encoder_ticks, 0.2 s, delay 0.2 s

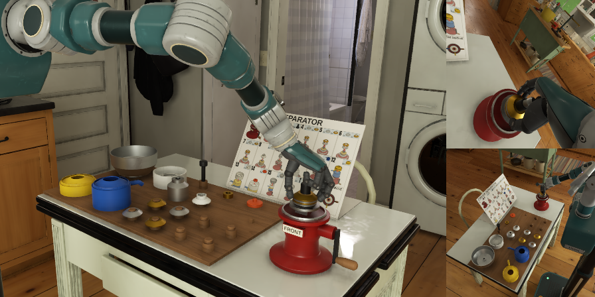R joints -13 93 -21 96 42 -48 95, 415 -580 942, 1 1 -100, 51 -86 -1, 54, tips 16 12 124, 23 81 126, 6 81 126, -10 41 61, -21 40 55. Torso joints 815. Camera -517 -962 1329, 80 53 -27, 56 -83 2
1899,3101,1809,3142,2530,1498,3133,54,16,12,124,23,81,126,6,81,126,-10,41,61,-21,40,55,815

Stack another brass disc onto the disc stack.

1957,3173,1744,3177,2581,1509,3149,66,16,4,124,23,89,126,6,89,126,-10,41,63,-21,40,56,815
